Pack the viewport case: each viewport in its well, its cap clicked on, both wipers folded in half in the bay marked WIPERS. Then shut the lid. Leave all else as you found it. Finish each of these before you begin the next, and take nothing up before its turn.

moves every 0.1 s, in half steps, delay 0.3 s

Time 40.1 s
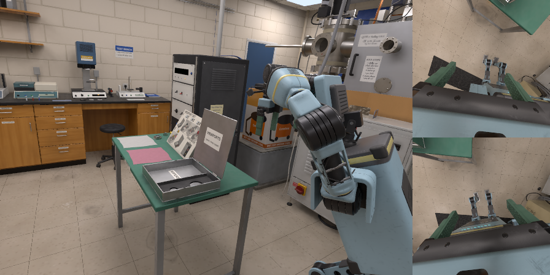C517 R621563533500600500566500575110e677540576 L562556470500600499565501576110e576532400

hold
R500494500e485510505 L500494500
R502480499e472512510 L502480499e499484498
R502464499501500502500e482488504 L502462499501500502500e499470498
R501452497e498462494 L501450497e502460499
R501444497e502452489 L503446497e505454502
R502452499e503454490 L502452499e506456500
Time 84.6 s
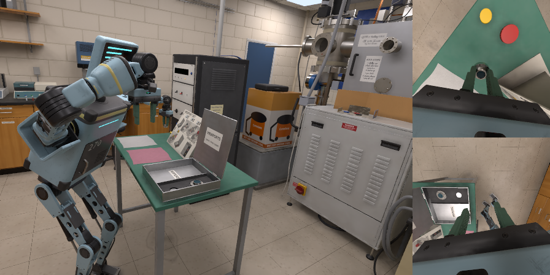C517 R445556469500600500429500430056e390538428 L423627723500600501592500460024e354570690

L514504395497488499500e496500499
L517504397498490501500e503500501
L517504397498492501500e516502503
L519502396498494501500e523502505
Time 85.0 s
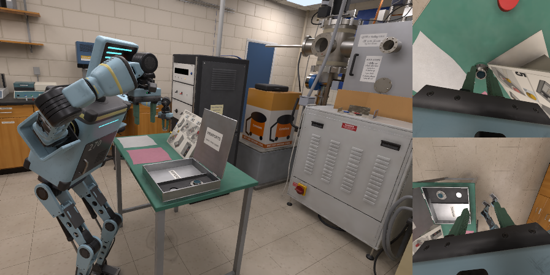C517 R445556469500600500429500430056e390537428 L426627700501600501595500469024e351569689

L520500398499494498500e527504505
L520502398e538506506
L521500397e553512507
L522498399
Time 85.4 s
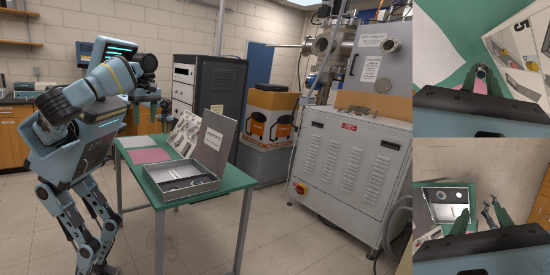C517 R445556469500600500429500430056e390538428 L431628677500600501597500475024e355570690

L523498401498502501500
L522500399498504501500
L526498398498504501500
L527496400500504500500
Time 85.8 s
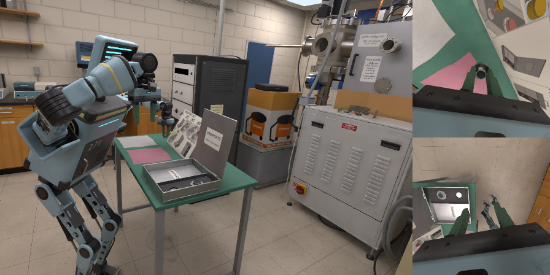C517 R445556469500600500429500430056e390537428 L436628655500600501597500474024e369572691

L525496400500504500500
L526498398500506500500
L527498400499506498500
L525498400497504499500
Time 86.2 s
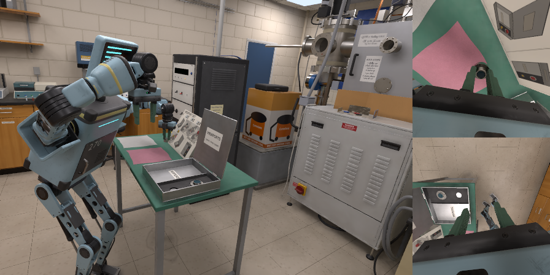C517 R445556469500600500429500430056e390537428 L441628632500600501596500471024e390577688

L525496400498504501500e601518444
L527496400500506500500e602512433
L527496400500506500500
L525498400500506500500
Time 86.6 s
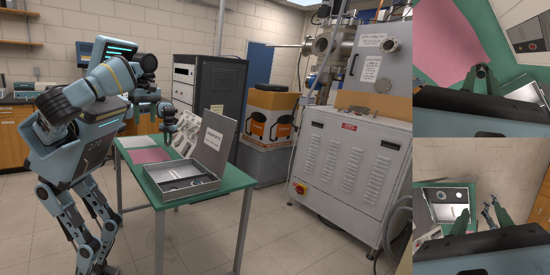C517 R445556469500600500429500430056e390537428 L447627610500600500595500468024e414583678

L525496400
L524498398499504498500
L525498400499506498500
L525498400500506500500
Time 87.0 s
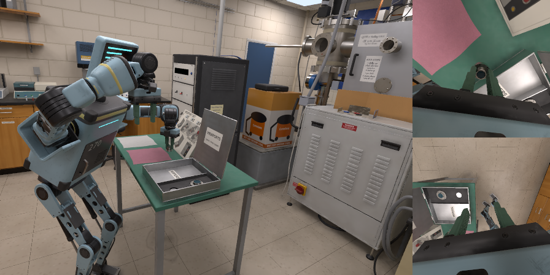C517 R445556469500600500429500430056e390538428 L453627588500600501593501464024e434585660

L525496400498506501500
L525496400
L525498400499504498500e530490405
L525498400499506498500
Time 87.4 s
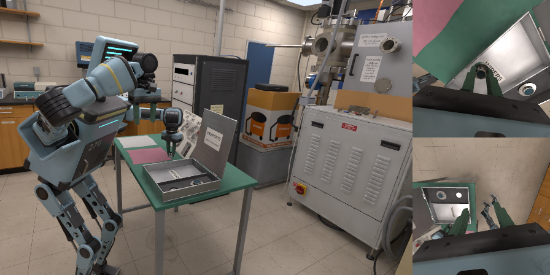C517 R445556469500600500429500430056e390538428 L459626565500600501592501460024e446587639

L525496400499506498500
L525498400500506500500
L527496400500506500500
L526496404
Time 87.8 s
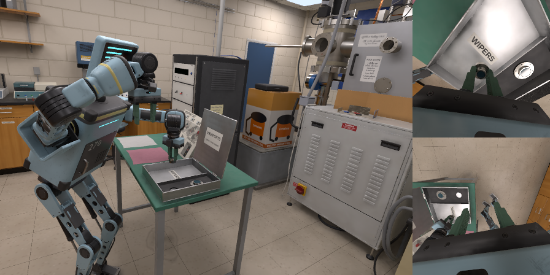C517 R445556469500600500429500430056e390538428 L465626543500600501590500457024e452585617

L524498409497504499500
L520498423497506499500
L518498441499504498500
L510498469
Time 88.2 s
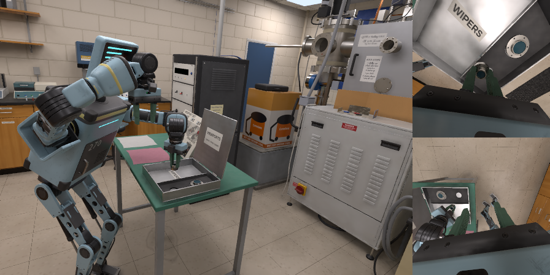C517 R445556469500600500429500430056e390538428 L470625522499600501589501454024e451582594

L503498490
hold
L501500502
hold
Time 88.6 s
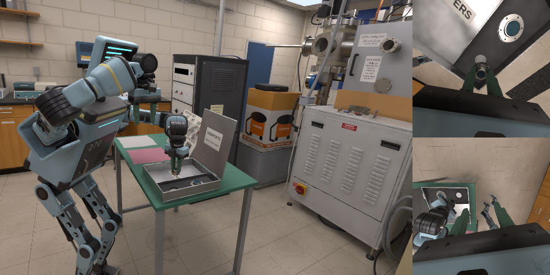C517 R445556469500600500429500430056e390538428 L473625513500600501588500452024e449581585

hold
hold
L498516501
L497536499
L497554497
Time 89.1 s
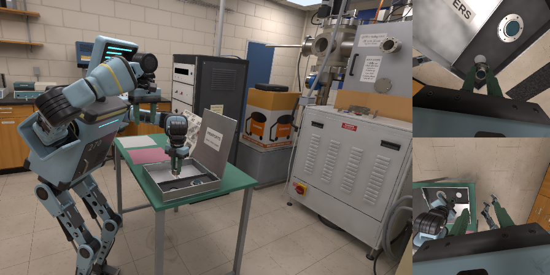C517 R445556469500600500429500430056e390538428 L473625514500600500588500452024e449581585

L497560497
L497560499
L500550500
L500538500
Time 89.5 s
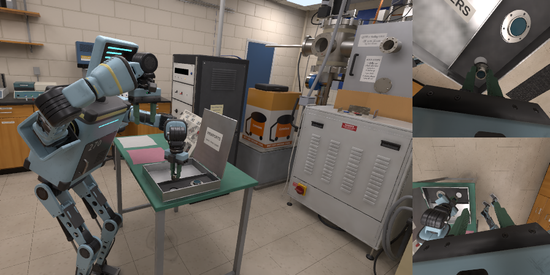C517 R445556469500600500429500430056e390538428 L472636513500600501588500452024e449587585

L500526500
L500514500
L500504500
hold
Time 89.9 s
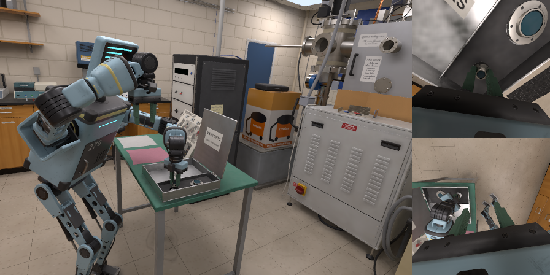C517 R445556469500600500429500430056e390538428 L472645513500600501588500452024e448591585

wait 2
L499500496
L497502492
hold
L499502496
L499504498
